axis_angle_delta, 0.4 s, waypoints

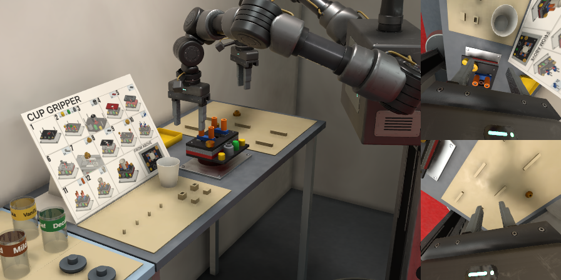R 442 -277 171, 0 0 -100, 49 -87 0, 36. L 596 70 157, 0 0 -100, 88 -47 0, 72. Base. Camera 455 1579 728, 5 -92 -38, -100 -5 0

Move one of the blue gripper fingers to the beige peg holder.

right position: -0.1 -0.1 0.0
left position: -4.2 -5.7 -0.5; rotation: -0.78 0.62 0.08 0.2
